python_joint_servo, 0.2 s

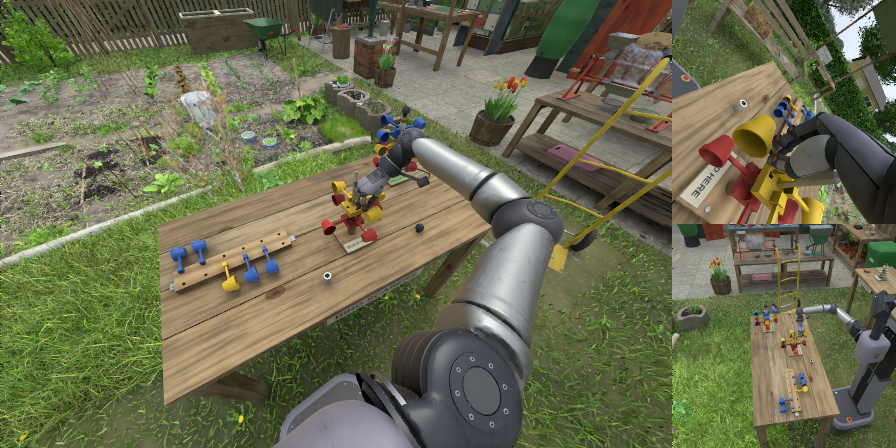R joints 105 81 74 80 -46 -82 -90, 446 -358 190, 9 7 -99, 11 99 8, 1, tips 13 31 104, 20 45 105, 5 45 105, -9 36 47. Torso joints 759. Base. Head -33 50. Camera 115 -45 647, 54 -35 -77, -54 -84 0
arm.servo_j([1.829, 1.410, 1.292, 1.393, -0.804, -1.439, -1.563])
arm.gripper.move(0.001)
arm.move_thumb(0.013, 0.031, 0.104)
arm.move_index(0.020, 0.045, 0.105)
arm.move_middle(0.005, 0.045, 0.105)
arm.move_ring(-0.009, 0.036, 0.047)
torso.move(0.759)
base.move(0.000, 0.000, 0.000)
head.move(-0.576, 0.871)

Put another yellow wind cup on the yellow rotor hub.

arm.servo_j([1.818, 1.404, 1.287, 1.381, -0.790, -1.429, -1.580])
arm.gripper.move(0.000)
arm.move_thumb(0.015, 0.046, 0.099)
arm.move_index(0.018, 0.037, 0.102)
arm.move_middle(0.005, 0.038, 0.101)
head.move(-0.573, 0.871)
